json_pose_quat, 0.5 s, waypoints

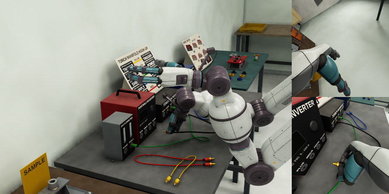R 760 -69 57, 38 29 -88, -5 -94 -33, 6, tips 23 38 133, 27 73 135, 9 56 78. L 693 376 548, 95 -31 10, -31 -95 -2, 119, tips 21 14 152, 30 -130 154, 6 -130 154. Base. Camera 250 1442 881, 36 -86 -36, -93 -37 -4
{"right": {"position": [0.760, -0.069, 0.057], "rotation": [0.160, -0.967, 0.058, -0.188], "gripper": 0.006, "thumb": [0.023, 0.038, 0.133], "index": [0.027, 0.073, 0.135], "middle": [0.009, 0.056, 0.078]}, "left": {"position": [0.693, 0.376, 0.548], "rotation": [0.109, 0.663, -0.112, 0.732], "gripper": 0.119, "thumb": [0.021, 0.014, 0.152], "index": [0.030, -0.130, 0.154], "middle": [0.006, -0.130, 0.154]}, "base": [0.000, 0.000, 0.000]}

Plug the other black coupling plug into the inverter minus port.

{"right": {"position": [0.817, -0.070, 0.039], "rotation": [0.154, -0.959, 0.132, -0.196], "gripper": 0.000, "thumb": [0.028, 0.057, 0.125], "index": [0.030, 0.057, 0.127]}, "left": {"position": [0.693, 0.376, 0.547], "rotation": [0.110, 0.663, -0.112, 0.732], "thumb": [0.021, 0.013, 0.152]}}
